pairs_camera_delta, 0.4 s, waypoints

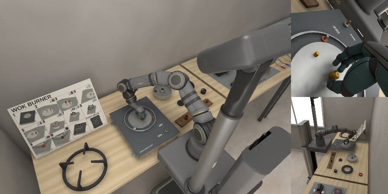R -33 117 1121, 1 71 70, 71 49 -51, 24, tips 12 22 103, 21 60 105, 6 57 104. Base. Camera 938, -1 -71 -71

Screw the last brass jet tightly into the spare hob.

position x=+0 y=+0 z=+0 rotation rx=+0.1 ry=+0.0 rz=+0.0 grip=+2 thumb thumb_x=+1 thumb_y=-2 thumb_z=+2 index index_x=-1 index_y=-2 index_z=+0 middle middle_x=-1 middle_y=+1 middle_z=+1 | base forward=+0 left=+0 turn_left=+0.0
